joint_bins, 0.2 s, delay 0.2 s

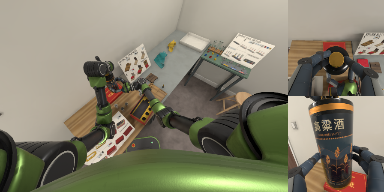R joints -19 22 62 89 -85 -8, 597 179 1121, 43 90 -1, 90 -43 3, 77, tips 0 -47 145, 12 47 146, -12 47 146. L joints -7 16 128 9 -93 126, 599 197 1255, 45 35 -82, 61 -80 0, 30, tips 0 26 145, 12 -20 147, -12 -23 147. Torso joints 796. Base. Camera 100 -8 1783, 47 -6 -88, -13 -99 0

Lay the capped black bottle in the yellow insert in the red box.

128 128 128 127 128 128 124 128 128 128 128 128 128 128 128 128 128 128 128 128 128 128 133 128 138 128 128 114 127 128 118 128 128 128 128 128
